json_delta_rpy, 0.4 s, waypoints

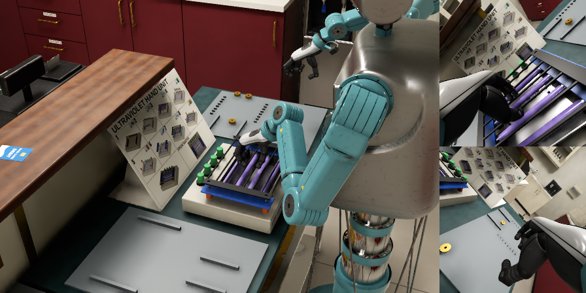R 345 -440 203, 0 0 -100, 98 17 0, 34, tips 15 13 110, 15 81 111, 6 43 74. L 370 -4 120, 0 2 -100, -100 1 0, 27, tips 15 -26 124, 23 -68 125, 7 -68 125. Base. Camera -57 1240 1070, 33 -76 -56, -92 -38 -2

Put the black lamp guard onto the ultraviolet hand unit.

{"right": {"position": {"x": -0.1, "y": 0.0, "z": 0.0}, "thumb": {"thumb_x": -0.5, "thumb_y": -0.7, "thumb_z": 0.3}, "index": {"index_x": 0.0, "index_y": -0.1, "index_z": 0.1}, "middle": {"middle_x": 0.0, "middle_y": 0.0, "middle_z": 0.1}}, "left": {"position": {"x": 0.0, "y": 0.0, "z": -5.0}, "rotation": {"roll": 0.0, "pitch": 0.0, "yaw": -0.1}, "grip": 0.12, "thumb": {"thumb_x": 1.1, "thumb_y": -16.1, "thumb_z": -4.1}, "index": {"index_x": -0.7, "index_y": 7.7, "index_z": -1.9}, "middle": {"middle_x": -0.7, "middle_y": 7.3, "middle_z": -2.4}}, "base": {"forward": 0.0, "left": 0.1, "turn_left": 0.0}}
